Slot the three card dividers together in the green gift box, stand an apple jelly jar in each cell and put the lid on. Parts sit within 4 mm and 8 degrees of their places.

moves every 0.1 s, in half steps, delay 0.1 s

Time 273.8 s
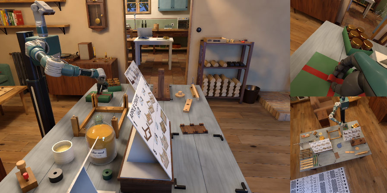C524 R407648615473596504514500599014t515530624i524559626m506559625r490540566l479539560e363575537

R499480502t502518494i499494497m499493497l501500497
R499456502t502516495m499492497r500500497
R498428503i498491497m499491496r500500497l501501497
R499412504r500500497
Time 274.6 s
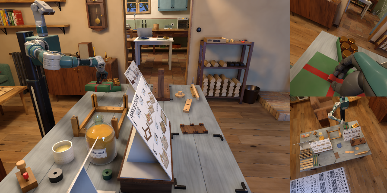C524 R408624618474596505517500598011t516533624i523559625m506558625r491540559l479540554e362565535

R521484547501536498500e507484505
R523492553502538497500e515482513
R524498559502536497500r499501499l500501499
R525498562503536495500
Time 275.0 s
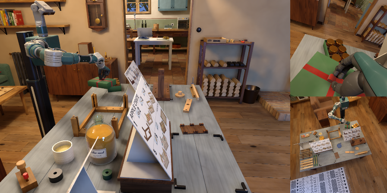C524 R412621628477597512541499591011t515532624i523559625m506558625r491541558l479541552e364560536

R526498560503538495500
R524498559502538497500r500501499
R524498559501538496500
R522498562501536496500
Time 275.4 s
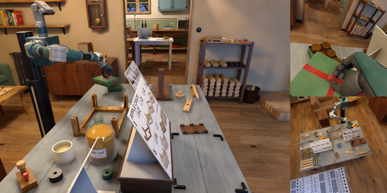C524 R418621640483597518563496578011t515532624i523559625m506558625r490542556l478542551e370555542

R522498562501536496500
R523500561500538497500
R526500560498538496500e533504553
R526498560498538496500e532514555
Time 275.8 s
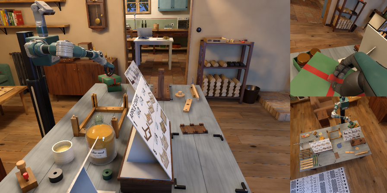C524 R423621652491597521581495559011t515532624i523559625m506558625r490542556l478542551e377551552

R526498560499538494500e531520559
R524500559501538496500e531524567
R522502552501534496500
R516506543500530497500
